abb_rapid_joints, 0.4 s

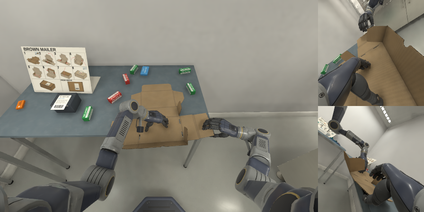R joints 41 34 -3 34 79 -107 -116, 473 -264 40, 24 71 -67, 21 63 75, 59, tips 15 9 124, 21 83 125, 4 83 125, -12 84 122, -27 86 109. L joints -4 28 -10 66 39 -76 -66, 512 14 15, 2 -3 -100, -24 97 -3, 96, tips 15 13 123, 21 -106 124, 4 -106 125, -13 -107 122, -28 -104 102. Torso joints 633. Base. Head 0 50. Camera 109 0 690, 64 0 -77, 0 -100 0
T_ROB_R: MoveAbsJ [40.5,33.6,-2.5,33.5,78.6,-107.0,-116.1], vmax, fine, tool0;
T_ROB_R: g_MoveTo 58.7;
T_ROB_R: Set_thumb [14.6,9.5,124.5];
T_ROB_R: Set_index [20.9,83.2,125.1];
T_ROB_R: Set_middle [4.1,83.2,125.4];
T_ROB_R: Set_ring [-12.4,83.7,121.8];
T_ROB_R: Set_little [-27.3,86.1,109.0];
T_ROB_L: MoveAbsJ [-4.4,28.2,-9.8,65.9,39.3,-75.8,-66.0], vmax, fine, tool0;
T_ROB_L: g_MoveTo 96.0;
T_ROB_L: Set_thumb [15.3,12.5,122.5];
T_ROB_L: Set_index [20.8,-105.8,124.2];
T_ROB_L: Set_middle [4.5,-105.6,125.4];
T_ROB_L: Set_ring [-12.5,-106.7,122.0];
T_ROB_L: Set_little [-27.8,-104.2,102.2];
Set_torso [633.3];
Set_base [0.0,0.0,0.0];
Set_head [0.1,50.0];

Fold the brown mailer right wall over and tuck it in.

T_ROB_R: MoveAbsJ [36.2,23.6,-2.3,68.1,77.4,-103.5,-91.5], vmax, fine, tool0;
T_ROB_R: g_MoveTo 57.7;
T_ROB_R: Set_thumb [15.1,10.6,124.5];
T_ROB_R: Set_index [20.9,83.4,125.1];
T_ROB_R: Set_middle [4.1,83.4,125.4];
T_ROB_R: Set_ring [-12.4,83.5,121.8];
T_ROB_L: MoveAbsJ [-4.7,28.7,-10.3,64.5,38.2,-75.7,-65.4], vmax, fine, tool0;
T_ROB_L: Set_thumb [16.7,11.5,123.2];
T_ROB_L: Set_index [20.7,-105.8,123.6];
T_ROB_L: Set_middle [2.4,-109.0,125.4];
T_ROB_L: Set_ring [-12.5,-106.2,122.0];
T_ROB_L: Set_little [-27.7,-104.0,102.9];
Set_base [0.0,-0.1,0.0];
